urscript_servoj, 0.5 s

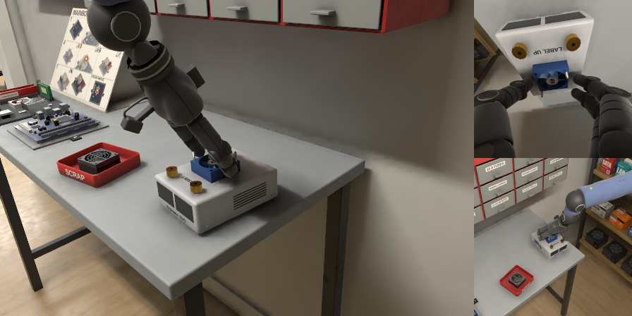R joints -30 109 24 128 -66 -21 87, 647 -562 854, 43 -23 -87, 62 78 10, 72, tips 0 -48 176, 15 46 178, -15 47 178. Torso joints 537. Base. Camera 96 -845 1140, 83 36 -43, 38 -92 -5
servoj([-0.5281, 1.8951, 0.4144, 2.2315, -1.1595, -0.3644, 1.5101])
rq_move(134)
set_thumb([0.000, -0.048, 0.176])
set_index([0.015, 0.046, 0.178])
set_middle([-0.015, 0.047, 0.178])
set_torso([0.537])
set_base([0.000, 0.000, 0.0000])

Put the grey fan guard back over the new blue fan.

servoj([-0.5552, 2.0681, 0.5097, 2.2254, -1.1762, -0.1407, 1.5448])
rq_move(135)
set_base([0.000, 0.000, 0.0001])
